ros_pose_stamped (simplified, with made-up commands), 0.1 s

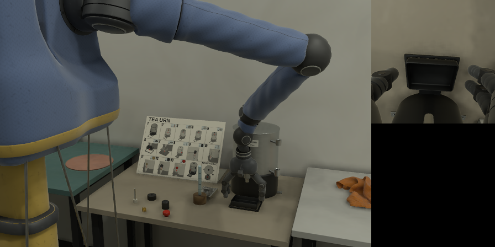R 717 -357 62, 17 3 -99, -14 99 0, 122, tips 0 -74 176, 15 71 178, -15 71 178. Base. Camera -774 -907 779, 85 46 -26, 48 -88 -1
pose: {position: {x: 0.7173, y: -0.3566, z: 0.0620}, orientation: {x: -0.071, y: 0.994, z: 0.007, w: 0.084}}
gripper: {position: 0.1224}
thumb: {thumb_x: 0.0000, thumb_y: -0.0737, thumb_z: 0.1762}
index: {index_x: 0.0152, index_y: 0.0714, index_z: 0.1779}
middle: {middle_x: -0.0152, middle_y: 0.0710, middle_z: 0.1785}
base: {forward: 0.0000, left: 0.0000, turn_left: 0.000}

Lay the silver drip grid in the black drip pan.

pose: {position: {x: 0.7172, y: -0.3560, z: 0.0637}, orientation: {x: -0.071, y: 0.994, z: 0.007, w: 0.083}}
gripper: {position: 0.1219}
thumb: {thumb_x: 0.0000, thumb_y: -0.0728, thumb_z: 0.1763}
index: {index_x: 0.0152, index_y: 0.0719, index_z: 0.1778}
middle: {middle_x: -0.0152, middle_y: 0.0709, middle_z: 0.1783}
